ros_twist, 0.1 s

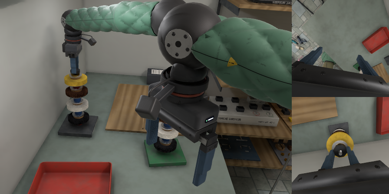R 663 -914 315, 2 1 -100, 59 80 2, 38. L 825 -125 475, 0 0 -100, 0 -100 0, 110. Base. Camera 1091 112 777, -56 -68 -48, -79 61 6

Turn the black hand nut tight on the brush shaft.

right_twist: {linear: {x: -0.001, y: -0.003, z: -0.001}, angular: {x: 0.00, y: 0.02, z: -1.95}}
right_gripper: {position: 0.028}
left_twist: {linear: {x: 0.000, y: 0.000, z: 0.000}, angular: {x: 0.00, y: 0.00, z: 0.00}}
left_gripper: {position: 0.110}
cmd_vel: {linear: {x: 0.000, y: 0.000}, angular: {z: 0.00}}
